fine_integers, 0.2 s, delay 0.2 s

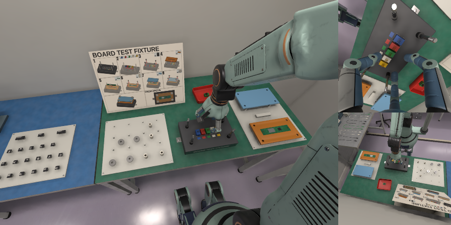R 331 -25 105, 0 0 -100, 100 4 0, 55, tips 0 -41 147, 28 16 148, -28 17 147. Base. Head -10 56. Camera 50 198 643, 55 -10 -83, -17 -98 0
33096,-2487,10502,-21715,-22659,56,5493,0,-4096,14680,2838,1633,14754,-2822,1653,14744,0,0,0,-1746,9760

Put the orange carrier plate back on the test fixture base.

32529,-6647,14542,-19896,-24235,86,13882,0,-7771,14668,6737,3879,14664,-6713,3897,14654,-5,2,0,-1745,9756
